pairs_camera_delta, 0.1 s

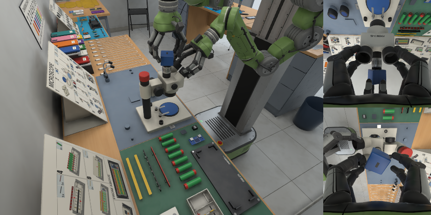R 21 -198 628, 0 71 70, -90 31 -31, 68, tips 19 -42 146, 18 42 147, -18 42 147, -18 -42 147. L 81 -167 697, -70 68 22, 41 63 -65, 75, tips 19 46 146, 18 -45 146, -18 -44 146, -18 45 146. Base. Camera 614, 0 -72 -70

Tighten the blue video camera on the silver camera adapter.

R: position x=+0 y=+0 z=+0 rotation rx=+0.1 ry=-20.7 rz=-20.3 grip=+1 thumb thumb_x=+0 thumb_y=+0 thumb_z=+0 index index_x=+0 index_y=+1 index_z=+0 middle middle_x=+0 middle_y=+0 middle_z=+0 ring ring_x=+0 ring_y=+0 ring_z=+0 | L: position x=+0 y=+0 z=+0 rotation rx=-0.1 ry=-0.1 rz=+0.1 grip=-15 thumb thumb_x=-2 thumb_y=-25 thumb_z=-4 index index_x=+10 index_y=+39 index_z=-9 middle middle_x=+10 middle_y=+38 middle_z=-10 ring ring_x=+10 ring_y=-39 ring_z=-9 | base forward=+0 left=+0 turn_left=+0.0
